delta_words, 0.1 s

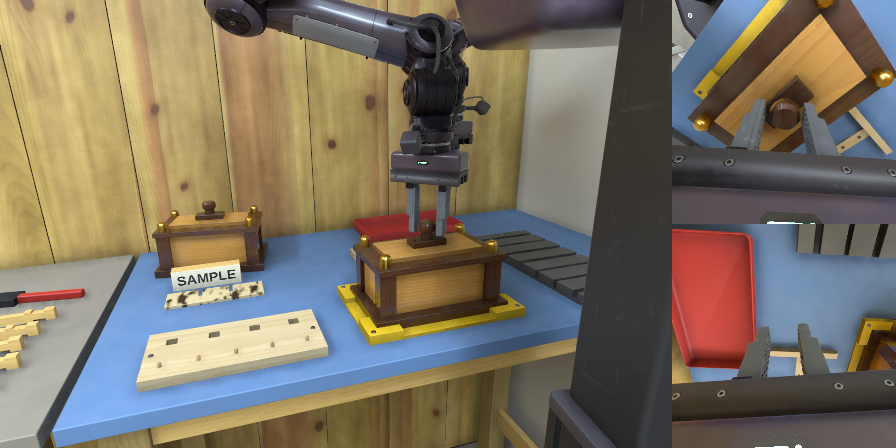R 241 182 940, 0 100 0, 39 0 -92, 27. L 141 209 655, 0 100 0, -83 0 56, 36. Base. Camera 351, -1 29 96, 100 4 0

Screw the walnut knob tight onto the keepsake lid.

R right 0 L left 1 ccw 18 close 17 B500500500
